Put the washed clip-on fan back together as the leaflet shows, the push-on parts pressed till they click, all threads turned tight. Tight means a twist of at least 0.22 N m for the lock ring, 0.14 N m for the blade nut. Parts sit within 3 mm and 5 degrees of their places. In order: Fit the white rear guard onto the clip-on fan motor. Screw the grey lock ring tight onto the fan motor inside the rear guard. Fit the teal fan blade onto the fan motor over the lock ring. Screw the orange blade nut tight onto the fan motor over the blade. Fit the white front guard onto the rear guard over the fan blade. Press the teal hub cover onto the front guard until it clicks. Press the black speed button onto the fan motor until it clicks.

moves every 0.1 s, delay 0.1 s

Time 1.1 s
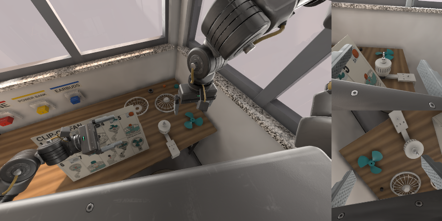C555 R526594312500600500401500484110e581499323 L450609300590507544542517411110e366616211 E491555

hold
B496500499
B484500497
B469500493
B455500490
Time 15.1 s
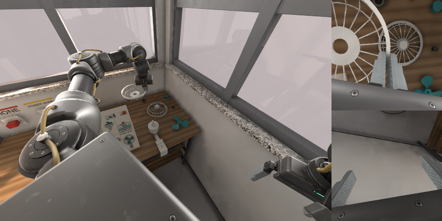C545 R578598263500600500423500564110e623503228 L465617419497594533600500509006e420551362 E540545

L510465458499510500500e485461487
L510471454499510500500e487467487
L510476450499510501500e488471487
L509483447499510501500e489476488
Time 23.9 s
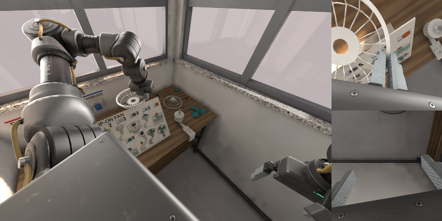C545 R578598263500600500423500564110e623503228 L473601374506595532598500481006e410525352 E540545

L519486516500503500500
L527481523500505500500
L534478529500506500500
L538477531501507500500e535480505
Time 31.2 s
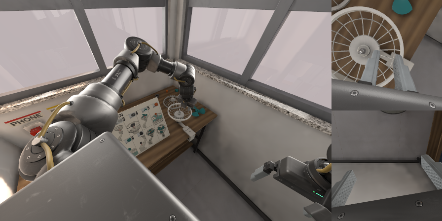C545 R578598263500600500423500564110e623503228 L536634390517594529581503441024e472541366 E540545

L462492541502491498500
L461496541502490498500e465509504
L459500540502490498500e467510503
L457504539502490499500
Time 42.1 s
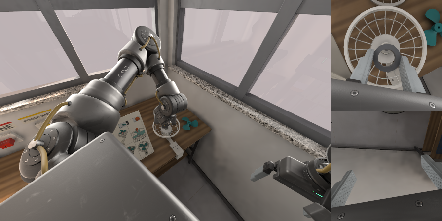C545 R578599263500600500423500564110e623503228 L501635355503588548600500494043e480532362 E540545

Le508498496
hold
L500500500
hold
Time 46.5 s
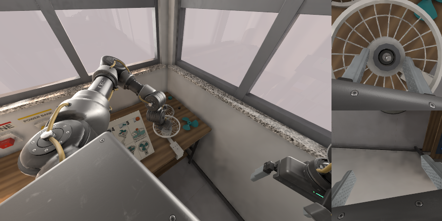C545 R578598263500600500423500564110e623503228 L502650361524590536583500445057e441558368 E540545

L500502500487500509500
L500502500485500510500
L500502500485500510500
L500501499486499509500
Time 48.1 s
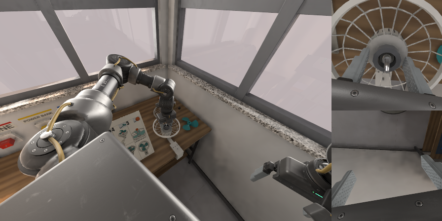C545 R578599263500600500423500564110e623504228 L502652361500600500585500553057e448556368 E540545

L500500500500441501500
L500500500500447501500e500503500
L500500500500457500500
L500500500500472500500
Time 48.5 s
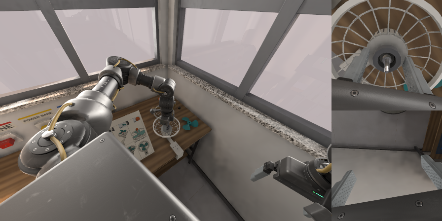C545 R578598263500600500423500564110e623503228 L502652361500600500524500597057e448558368 E540545

L500500500500486500500
hold
hold
hold
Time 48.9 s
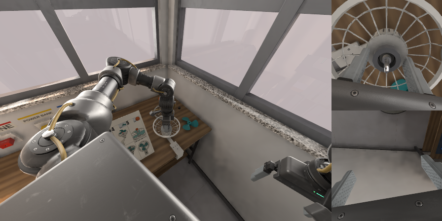C545 R578598263500600500423500564110e623503228 L502652361500600500505500600057e447558368 E540545

L500500500500501500494
hold
hold
L500499499500500500494
hold
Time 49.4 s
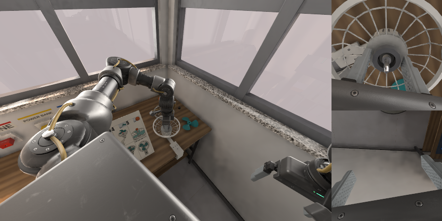C545 R578598263500600500423500564110e623503228 L502652361500600500506500600045e447558368 E540545

L500500500500500500494
hold
hold
hold
L500500499500500500494
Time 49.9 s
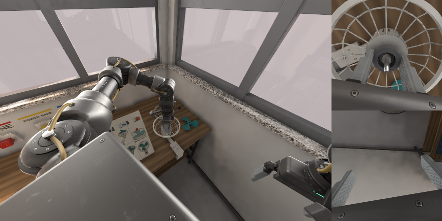C545 R578598263500600500423500564110e623503228 L502652361500600500506500600043e447558368 E540545

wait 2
L500501500
hold
L500502500
L500502500500502500500
L500502500500512500500
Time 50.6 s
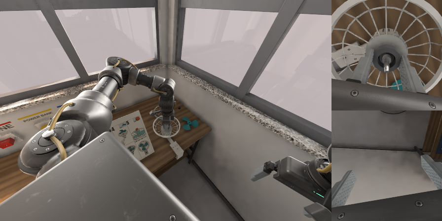C545 R578598263500600500423500564110e623503228 L502652361500600500506500600043e447558369 E540545

L500502500500524500500
L500502499500539500500e502497500
L500502499500550500500
L500502499500555500500e504495501
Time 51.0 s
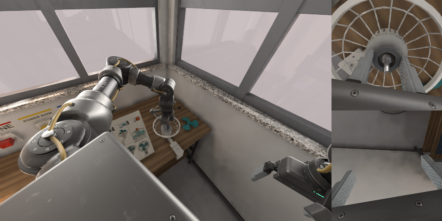C545 R578598263500600500423500564110e623503228 L502652361500600500536500593043e448558369 E540545

L500502499500556500500
L500502499500556500500
L500502499499556500500e504494500
L500502499499556500500
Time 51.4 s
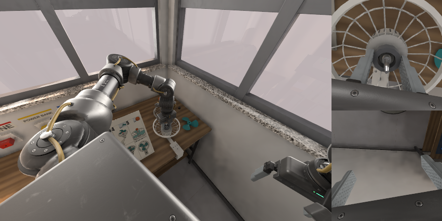C545 R578598263500600500423500564110e623503228 L502652361500600500591500542043e449556369 E540545

L500502499499557500500
L500502499499557500500
L500502499499556500500
L500502498499557500500e504493500
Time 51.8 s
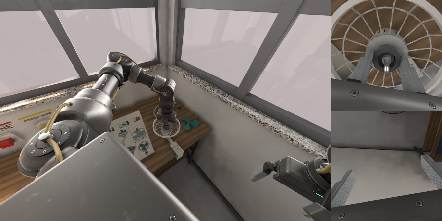C545 R578599263500600500423500564110e623504228 L502652361500600501594500466043e450554369 E540545

L500502498499556500500
L500502498499556500500
L499502498499556500500
L499502498499557500500
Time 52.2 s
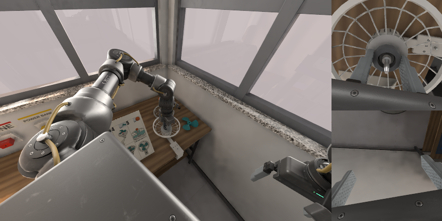C545 R578598263500600500423500564110e623503228 L502652361500600501542501409043e451551368 E540545

L499502498499557501500
L499502499499557501500e502503500
L499502499499556501500
L499502499499556501500
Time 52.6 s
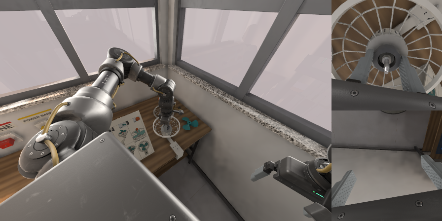C545 R578598263500600500423500564110e623503228 L502652361500600501466501406043e451550368 E540545

L499502499500555501500
L499502499500547501500
L499502499499535501500
L499502499500520501500
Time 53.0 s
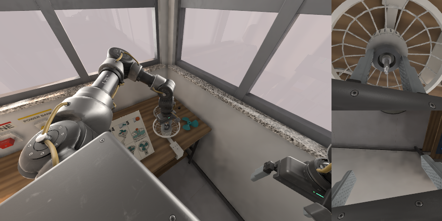C545 R578598263500600500423500564110e623503228 L502652361501600500411501454043e451550368 E540545

hold
hold
hold
L499501499500500501513
hold
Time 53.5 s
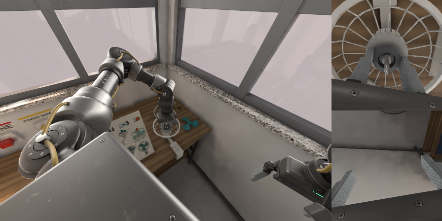C545 R578598263500600500423500564110e623503228 L502652361501600500405501470043e451550368 E540545

hold
hold
L500500500500500500500
hold
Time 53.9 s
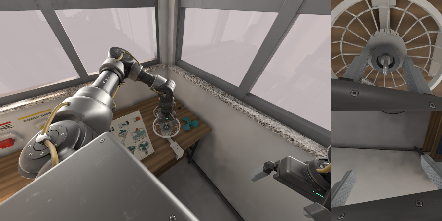C545 R578598263500600500423500564110e623503228 L502653361500600500405500470056e452550368 E540545

L500500500500490500500e501498500
L500500500500473500500
L501500500500456500500
L500500500500447500500
L500500500500442500500e498504500
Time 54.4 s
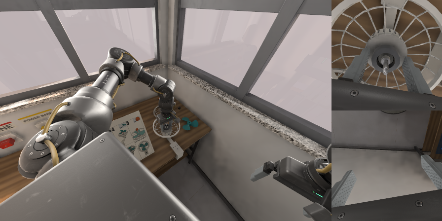C545 R578599263500600500423500564110e623504228 L502653361500600500420500440056e451550368 E540545

L500500501500441500500
L500499500500441500500
L500499500500441500500
L500500500501441500500
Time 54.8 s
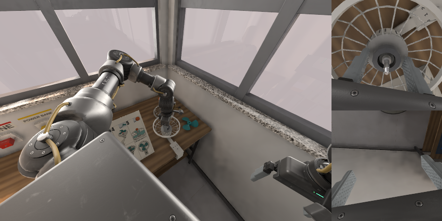C545 R578598263500600500423500564110e623503228 L502653361500600500489500401056e450552368 E540545

L500500500501442501500e500503501
L500500499500441500500
L500500500500441500500
L500500500500441500500
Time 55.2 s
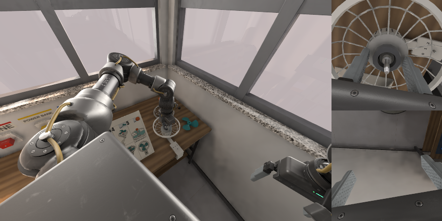C545 R578598263500600500423500564110e623503228 L502653361500600500566500425056e449555368 E540545

L500500500500441500500e499503500
L500500500500442500500
L500500500500442500500
L500500500500441501500
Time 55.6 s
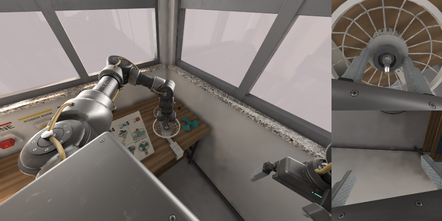C545 R578599263500600500423500564110e624504228 L502654361500600500600500498056e448558368 E540545

L500500500500440501500
L500499500500441500500e499503500
L500500500501441500500
L500499500500441500500e499500500
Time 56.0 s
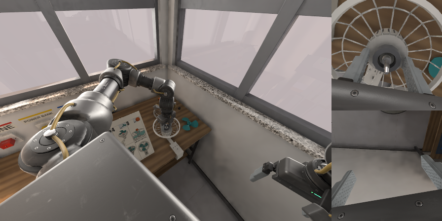C545 R578599263500600500423500564110e623504228 L502653361500600500569500572056e447560368 E540545

L500500499500441500500e503495501
L500500500500441500500
L500500500500441500500
L500499500500444500500e500502500
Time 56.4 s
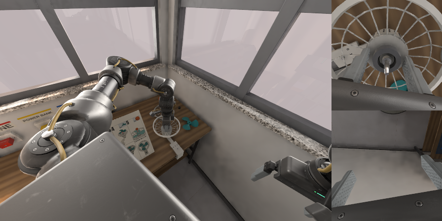C545 R578597263500600500423500564110e623503227 L502652361500600500493500600056e448557368 E540545

L499500500500448500500
L501499500500461500500
L500500500500480500500
hold
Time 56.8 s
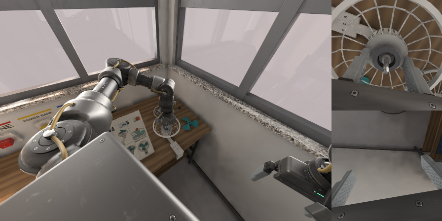C545 R578598263500600500423500564110e623503227 L502652361500600500430500571056e447559368 E540545

hold
hold
L500500500500500500494
hold
hold
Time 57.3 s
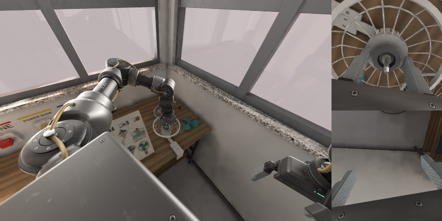C545 R578598263500600500423500564110e623503228 L502652361500600500426500568056e447560368 E540545

L500500499500500500494
hold
L500500500500500500494
hold
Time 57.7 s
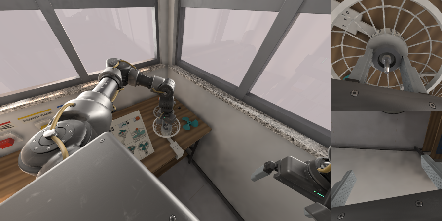C545 R578598263500600500423500564110e623503228 L502652361500600500426500567046e447560368 E540545

L500500500500500500494
L500500500500507500500
L500500500500519500500
L500500500500533500500
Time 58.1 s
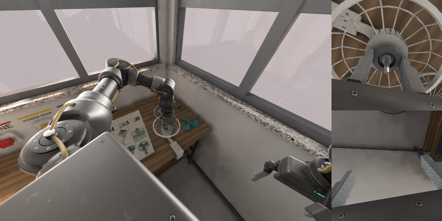C545 R578598263500600500423500564110e623503228 L502652361500600500431500572043e447560368 E540545

L500500500500545500500
Re500500501 L500500500500553500500e503494500
L500500500500556500500
L500500500500557500500
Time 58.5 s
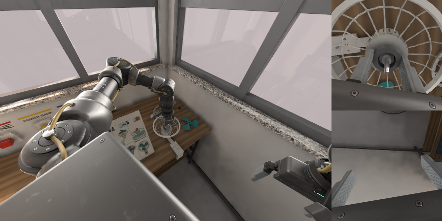C545 R578598263500600500423500564110e623503228 L502652361500600500488500599043e447559368 E540545

L500500500500557500500
L500500500500557500500e504493501
L500500500500556500500
L500500500500557500500
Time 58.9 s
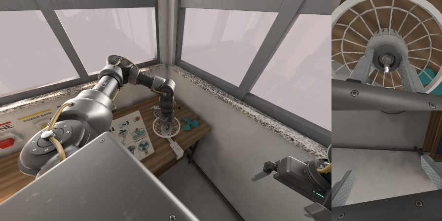C545 R578598263500600500423500564110e623503228 L502653361500600500563500578043e448557368 E540545

L500500500500557500500
L500500500500557500500e504492500
L500500500500557500500
L500500500500557500500
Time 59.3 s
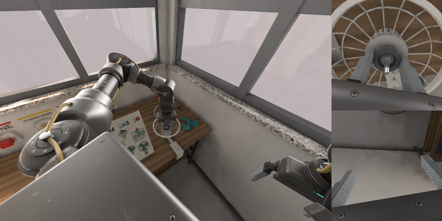C545 R578598263500600500423500564110e623503228 L502653361500600500600500509043e449555369 E540545

L500500500500557500500
L500500500500557500500
L500500500500557500500e503494500
L500500500500556500500
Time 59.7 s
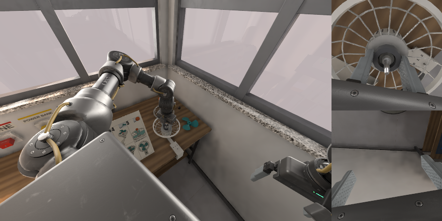C545 R578598263500600500423500564110e623503228 L502653361500600500576500434043e450553368 E540545

L500500500500556500500
L500500500500556500500e504492500
L500500500500557500500e503495500
L500500500500557501500e501502500
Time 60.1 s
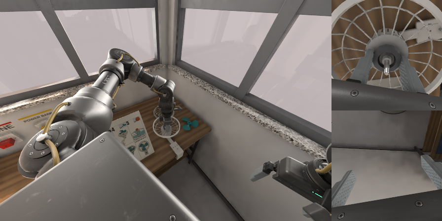C545 R578599263500600500423500564110e623504228 L502654361500600500506500400043e451551368 E540545

L500500500500557500500
L500500500500557500500
L500500500500556500500
L500500500500551500500e500503500
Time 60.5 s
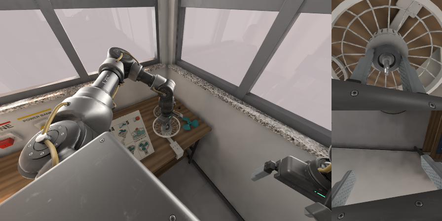C545 R578598263500600500423500564110e623503227 L502652361500600500433500426043e451550368 E540545

L500500500500542500500
L500500500500528500500
L500500500500514500500
hold
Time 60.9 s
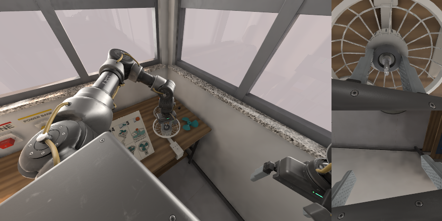C545 R578599263500600500423500564110e623504228 L502653361500600500405500469043e451551368 E540545

hold
L500500500500500500513
hold
hold
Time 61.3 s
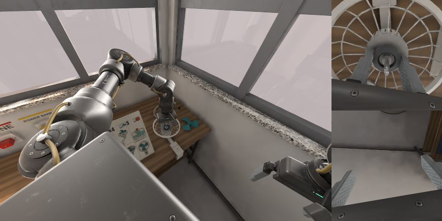C545 R578599263500600500423500564110e623504228 L502653361500600500404500470050e451551368 E540545

hold
L500500500500497500500
L500500500500481500500
L500500500500463500500
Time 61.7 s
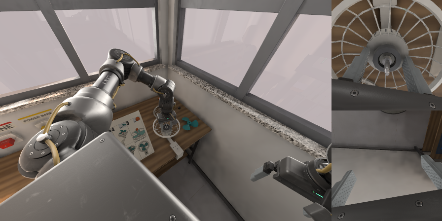C545 R578599263500600500423500564110e623504228 L502653361500600500406500467056e451551368 E540545

L500500500500450500500
L500500500500444500500
L499500500500442501500
Re500500500 L500499500500441500500e499504500
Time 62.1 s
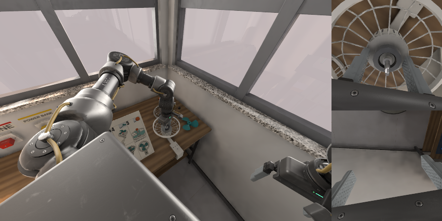C545 R578599263500600500423500564110e623504228 L502653361500600500450500414056e450554368 E540545

L500500499500441500500
L500500499500441500500
L500500500500440500500
L500500500501441500500e499504500
